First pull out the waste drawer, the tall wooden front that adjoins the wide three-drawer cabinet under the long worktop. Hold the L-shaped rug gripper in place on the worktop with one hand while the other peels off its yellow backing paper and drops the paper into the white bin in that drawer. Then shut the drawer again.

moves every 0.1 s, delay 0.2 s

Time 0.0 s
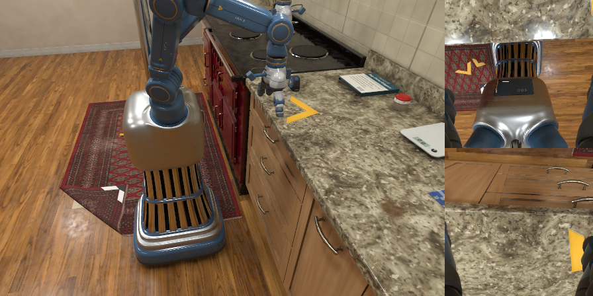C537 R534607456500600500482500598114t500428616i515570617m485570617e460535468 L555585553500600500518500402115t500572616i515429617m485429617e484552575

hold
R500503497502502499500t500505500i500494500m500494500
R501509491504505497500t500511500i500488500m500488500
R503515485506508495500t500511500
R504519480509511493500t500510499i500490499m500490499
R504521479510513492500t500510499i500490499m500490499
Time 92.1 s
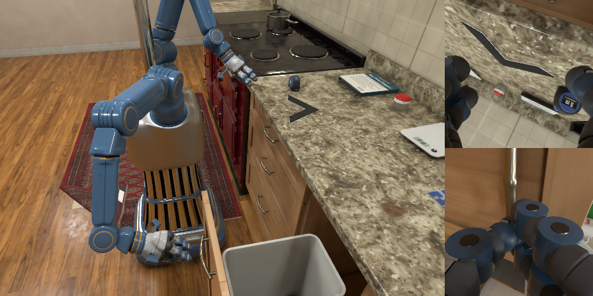C537 R466682367591541501541409501000t500493615i517503617m482503617e422602417 L522628540565571474483547587076t500550616i515452618m485451618e454533596

R535506505
R544503509500500498500
R555502511500500497500
R559502512501499497500
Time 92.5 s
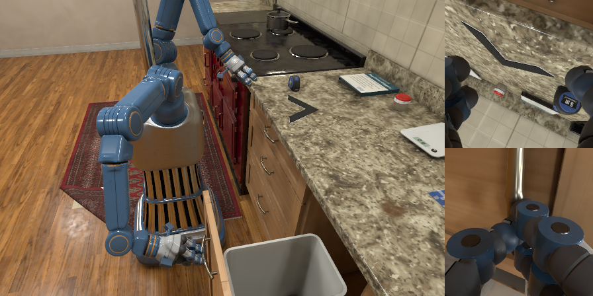C537 R478685368592540501540408501000t500495614i517503617m482503617e427603416 L522628540565571474483547587076t500550616i515452618m485451618e454533596

R556500512501499497500t500520486i498485489m502485490
R554500512500500497500
R554500512500500497500t500521484i498485489m502486490
R555499513500500497500
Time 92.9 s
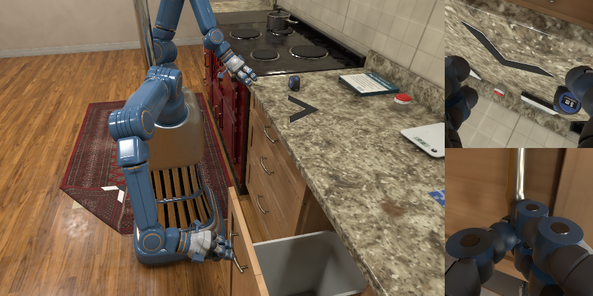C537 R501686372593536501536407500000t500495615i517500616m482500616e436604415 L522628540565571474483547587076t500550616i515452618m485451618e454533596

R555499513500500497500t500520483
R555499513500500496500t500520482
R554499513500500496500i498486489m503491493
R554499513500500497500t500521481
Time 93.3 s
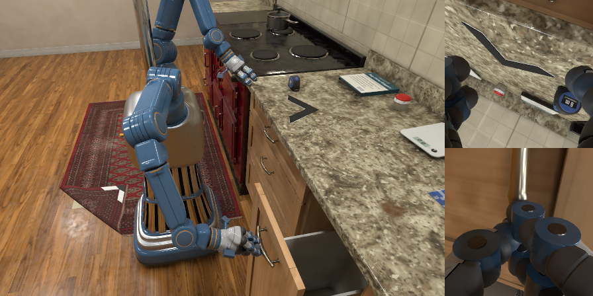C537 R523686376595532501532405500000t500496616i517500615m482496613e446608415 L522628540565571474483547587076t500550616i515452618m485451618e454533596

R554499513500499497500i498485488m503491492
R553499513499499497500
R549499512499500497500
R539499510m503492493
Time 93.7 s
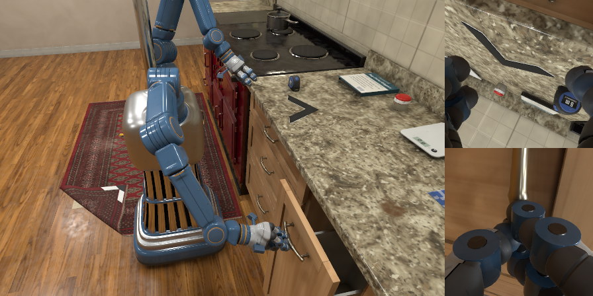C537 R544686380596528501528404500000t500496615i517500615m482495612e457614416 L522628540565571474483547587076t500550616i515452618m485451618e454533596

R530499508t500520482i498486489m503493494
R524500504t500492504i496510506m504512507
R520500503t500490505i495513508
R518500504m504511507
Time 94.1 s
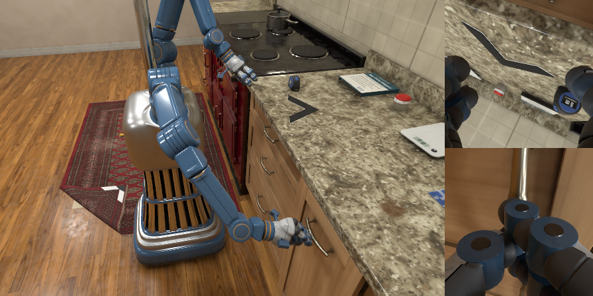C537 R560686384597526501526403500000t500503611i520492610m481494611e465618418 L522628540565571474483547587076t500550616i515452618m485451618e454533596

R516501503t500492504i495512508m504507505
Rt500498501i495507505m504501501
R505499501t500501499i496503502m503496498
Rt500493504i496511506m503504502
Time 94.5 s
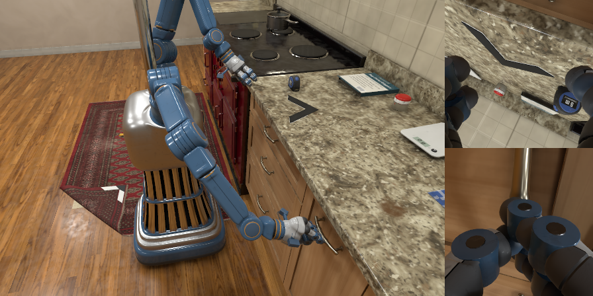C537 R565686385596526501526404501000t500499612i520495612m481502617e469620419 L522628540565571474483547587076t500550616i515452618m485451618e454533596

hold
hold
Rt500507494i496497499m503490493
Rt500508493i496496498m503488492
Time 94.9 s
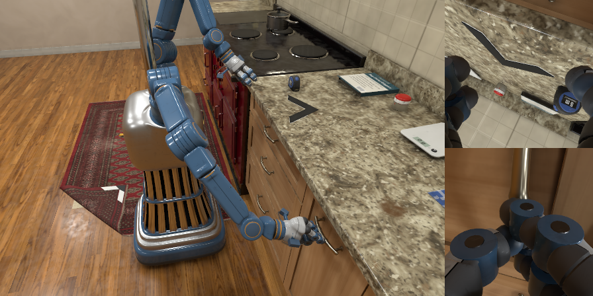C537 R565686384597526501526403501000t500499612i519496612m481502617e469620419 L522628540565571474483547587076t500550616i515452618m485451618e454533596

Rt500509492
R502500502t500492505i498512507m502508504
R494497501t500488506i498516509m502512506
R484495501t500481506i498524509m502520506
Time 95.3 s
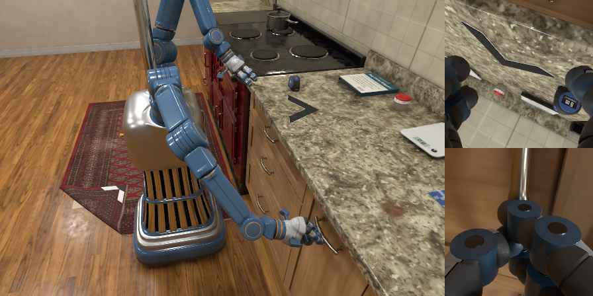C537 R566686384596526501526403501000t500500610i519494611m481497614e469620420 L522628540565571474483547587076t500550616i515452618m485451618e454533596

R473492499t500479504i498524504m502521502
R465490498t500483502i497522501m503522500
R462489498t500487500
R463490499i498511500
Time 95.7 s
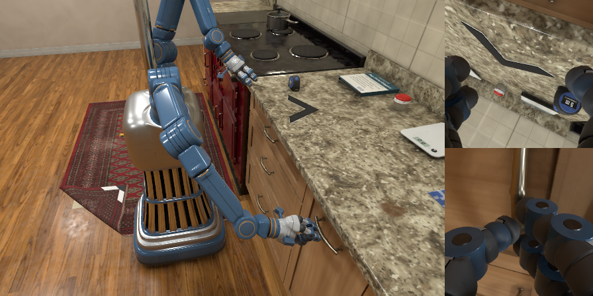C537 R558684385597526501526403501005t500483616i517512618m483511618e460613417 L522628540565572474483547587076t500550616i515452618m485451618e454533596

R469492499
R476494499
R487496499
hold
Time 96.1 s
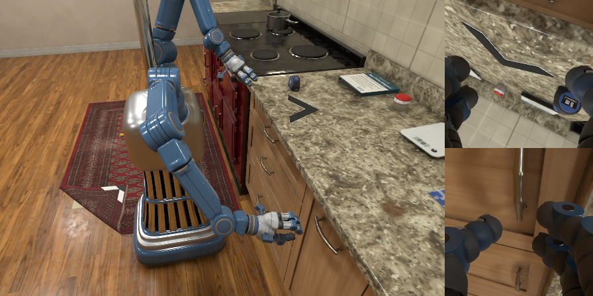C537 R543680384597526501526403501027t500474616i515524617m484524617e450606415 L522628540565571474483547587076t500550616i515452618m485451618e454533596

R500500501
hold
hold
hold
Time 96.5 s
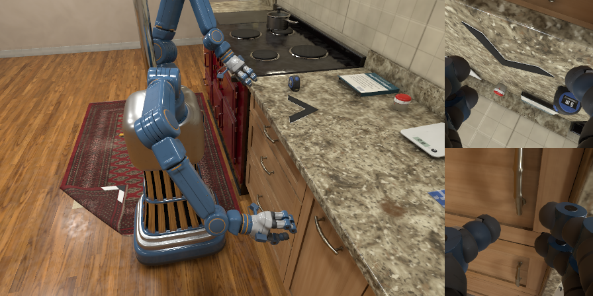C537 R541680385597526501526403501029t500473616i515525617m484525617e450606415 L522628540565572474483547587076t500550616i515452618m485451618e454533596

hold
hold
hold
hold
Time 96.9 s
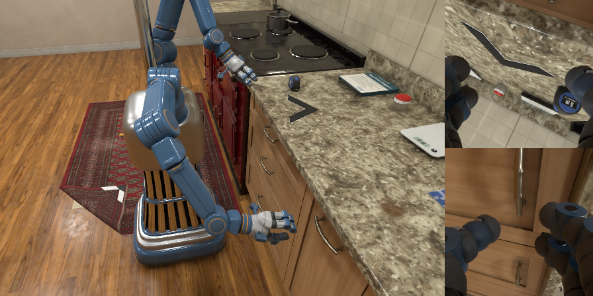C537 R541680385597526501526403501029t500473616i515525617m484525617e450606415 L522628540565571474483547587076t500550616i515452618m485451618e454533596

hold
hold
hold
hold
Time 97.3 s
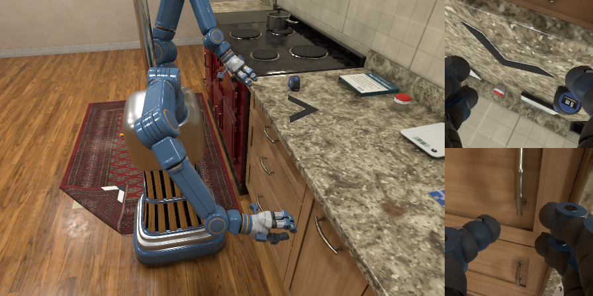C537 R541680385597526501526403501029t500473616i515525617m484525617e450606415 L522628540565571474483547587076t500550616i515452618m485451618e454533596

done
